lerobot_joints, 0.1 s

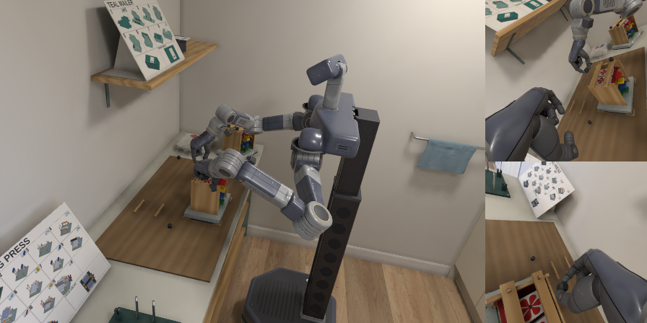R joints 1 74 -60 79 50 -82 26, 528 108 275, 0 0 -100, 77 63 0, 5, tips 15 32 124, 16 60 125, 7 45 62, -10 43 55, -22 42 51. L joints 96 82 -63 95 121 -80 -43, 403 379 356, 18 -19 -97, -68 68 -26, 19, tips 16 -23 107, 17 -71 107, 6 -43 74, -10 -40 66, -21 -39 60. Torso joints 619. Base. Camera 96 1371 1024, 17 -86 -48, -97 -24 9
{"right_j1.pos": 1.4, "right_j2.pos": 74.3, "right_j3.pos": -60.0, "right_j4.pos": 79.2, "right_j5.pos": 49.6, "right_j6.pos": -81.6, "right_j7.pos": 26.4, "right_grip.pos": 6, "right_thumb_x.pos": 15.1, "right_thumb_y.pos": 31.9, "right_thumb_z.pos": 123.9, "right_index_x.pos": 15.6, "right_index_y.pos": 60.1, "right_index_z.pos": 124.8, "right_middle_x.pos": 6.5, "right_middle_y.pos": 44.7, "right_middle_z.pos": 62.3, "right_ring_x.pos": -9.8, "right_ring_y.pos": 42.7, "right_ring_z.pos": 55.4, "right_little_x.pos": -22.2, "right_little_y.pos": 42.2, "right_little_z.pos": 50.6, "left_j1.pos": 96.3, "left_j2.pos": 81.8, "left_j3.pos": -63.0, "left_j4.pos": 95.1, "left_j5.pos": 121.2, "left_j6.pos": -80.3, "left_j7.pos": -43.5, "left_grip.pos": 20, "left_thumb_x.pos": 16.4, "left_thumb_y.pos": -23.1, "left_thumb_z.pos": 106.5, "left_index_x.pos": 16.9, "left_index_y.pos": -70.7, "left_index_z.pos": 107.5, "left_middle_x.pos": 6.2, "left_middle_y.pos": -43.4, "left_middle_z.pos": 73.9, "left_ring_x.pos": -10.0, "left_ring_y.pos": -40.5, "left_ring_z.pos": 65.8, "left_little_x.pos": -21.4, "left_little_y.pos": -38.9, "left_little_z.pos": 59.6, "t1.pos": 619.2, "forward.pos": 0.0, "left.pos": 0.0, "turn_left.pos": 0.0}

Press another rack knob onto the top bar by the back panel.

{"right_j1.pos": 1.3, "right_j2.pos": 74.3, "right_j3.pos": -60.0, "right_j4.pos": 79.1, "right_j5.pos": 49.6, "right_j6.pos": -81.6, "right_j7.pos": 26.5, "right_grip.pos": 0, "right_thumb_x.pos": 17.0, "right_thumb_y.pos": 48.7, "right_thumb_z.pos": 118.4, "right_index_x.pos": 18.4, "right_index_y.pos": 43.5, "right_index_z.pos": 118.4, "right_middle_x.pos": 6.5, "right_middle_y.pos": 44.7, "right_middle_z.pos": 62.2, "right_ring_x.pos": -9.9, "right_ring_y.pos": 42.1, "right_ring_z.pos": 56.1, "right_little_x.pos": -21.9, "right_little_y.pos": 42.2, "right_little_z.pos": 50.6, "left_j1.pos": 96.2, "left_j2.pos": 81.8, "left_j3.pos": -63.1, "left_j4.pos": 94.9, "left_j5.pos": 121.2, "left_j6.pos": -80.4, "left_j7.pos": -43.6, "left_grip.pos": 20, "left_thumb_x.pos": 15.9, "left_thumb_y.pos": -23.0, "left_thumb_z.pos": 106.6, "left_index_x.pos": 16.5, "left_index_y.pos": -71.5, "left_index_z.pos": 108.3, "left_middle_x.pos": 6.3, "left_middle_y.pos": -43.4, "left_middle_z.pos": 74.0, "left_ring_x.pos": -10.0, "left_ring_y.pos": -40.6, "left_ring_z.pos": 65.4, "left_little_x.pos": -21.1, "left_little_y.pos": -38.9, "left_little_z.pos": 59.5, "t1.pos": 619.2, "forward.pos": 9.3, "left.pos": -39.3, "turn_left.pos": 6.6}
